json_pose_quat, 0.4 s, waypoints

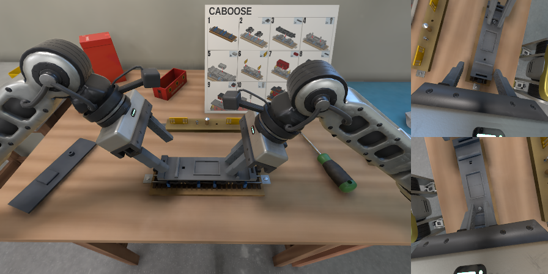R 328 -57 66, 0 44 -90, 100 -1 0, 19. L 342 85 96, 1 -50 -87, -100 -3 0, 68. Base. Head 0 48. Camera 119 0 387, 67 0 -74, 0 -100 0
{"right": {"position": [0.328, -0.057, 0.066], "rotation": [0.159, -0.693, -0.684, -0.160], "gripper": 0.019}, "left": {"position": [0.342, 0.085, 0.096], "rotation": [0.180, 0.692, -0.675, 0.185], "gripper": 0.068}, "base": [0.000, 0.000, 0.000], "head": [-0.002, 0.837]}

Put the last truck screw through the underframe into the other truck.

{"right": {"position": [0.329, -0.059, 0.079], "rotation": [0.158, -0.693, -0.685, -0.161]}, "left": {"position": [0.363, 0.078, 0.095], "rotation": [0.178, 0.690, -0.678, 0.182], "gripper": 0.062}}
